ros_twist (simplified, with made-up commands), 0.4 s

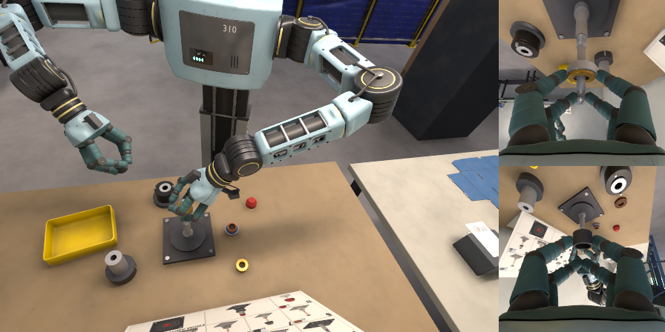R 442 -154 1085, 17 62 -76, -97 26 0, 22, tips 18 -18 130, 19 20 131, -19 6 127, -19 -6 127. L 487 -10 1017, 17 -62 -77, 97 26 0, 36, tips 18 26 130, 19 -27 131, -19 -12 127, -19 12 127. Base. Camera 814 144 1544, -69 0 -73, -12 99 11

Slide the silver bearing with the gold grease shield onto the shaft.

right_twist: {linear: {x: 0.000, y: 0.000, z: 0.000}, angular: {x: 0.00, y: 0.00, z: 0.00}}
right_gripper: {position: 0.007}
right_thumb: {thumb_x: 0.000, thumb_y: 0.000, thumb_z: 0.000}
right_index: {index_x: 0.000, index_y: 0.000, index_z: 0.000}
right_middle: {middle_x: 0.000, middle_y: 0.000, middle_z: 0.000}
right_ring: {ring_x: 0.000, ring_y: 0.000, ring_z: 0.000}
left_twist: {linear: {x: -0.001, y: 0.002, z: -0.129}, angular: {x: 0.00, y: 0.00, z: 0.00}}
left_gripper: {position: 0.021}
left_thumb: {thumb_x: 0.000, thumb_y: 0.000, thumb_z: 0.000}
left_index: {index_x: 0.000, index_y: -0.002, index_z: 0.000}
left_middle: {middle_x: 0.000, middle_y: 0.000, middle_z: 0.000}
left_ring: {ring_x: 0.000, ring_y: 0.005, ring_z: 0.001}
cmd_vel: {linear: {x: 0.000, y: 0.000}, angular: {z: 0.000}}
